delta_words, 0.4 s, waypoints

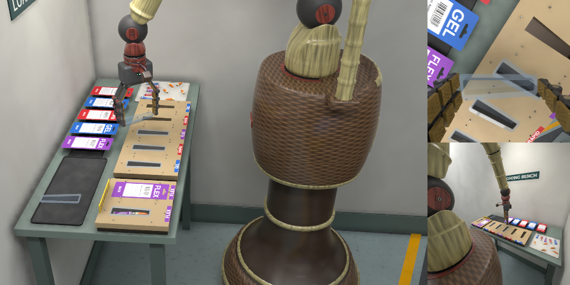R -211 775 1334, 0 100 -1, 84 0 55, 103. Camera 871, 2 54 84, 100 -3 0

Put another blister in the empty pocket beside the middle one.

R right 37 down 14 away 75 tipaway 1 cw 29 close 2
